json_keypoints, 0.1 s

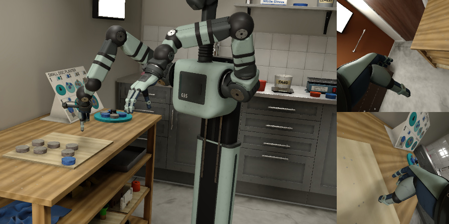R 375 -435 69, -2 0 -100, -59 -81 1, 43, tips 12 2 104, 12 78 106, 5 36 62, -8 34 55. L 516 85 278, 0 0 -100, -100 0 0, 81, tips 13 10 103, 18 -89 104, 3 -89 105, -11 -90 102. Base. Camera 1334 951 549, -73 -65 -23, -68 73 6
{"right": {"points": [376.8, -435.1, 189.4, 393.2, -410.0, 69.0, 356.2, -460.7, 69.8], "thumb": [12.0, 1.7, 104.3], "index": [12.3, 77.7, 105.5], "middle": [5.4, 36.5, 62.2], "ring": [-8.3, 33.5, 55.4]}, "left": {"points": [515.8, 84.5, 398.0, 465.3, 84.8, 278.1, 565.9, 84.7, 277.9], "thumb": [12.6, 10.3, 103.3], "index": [17.8, -89.0, 104.3], "middle": [3.4, -89.5, 105.3], "ring": [-10.6, -90.1, 102.1]}, "base": [0.0, 0.0, 0.000]}

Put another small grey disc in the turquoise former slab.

{"right": {"points": [415.1, -403.5, 187.7, 430.7, -376.9, 67.5, 396.2, -429.7, 67.9], "thumb": [12.1, 1.9, 104.3], "index": [12.3, 77.9, 105.5], "middle": [5.4, 36.6, 61.7], "ring": [-8.3, 33.5, 55.5]}, "left": {"points": [515.9, 84.7, 397.9, 465.5, 84.9, 278.0, 566.1, 84.8, 277.9]}}
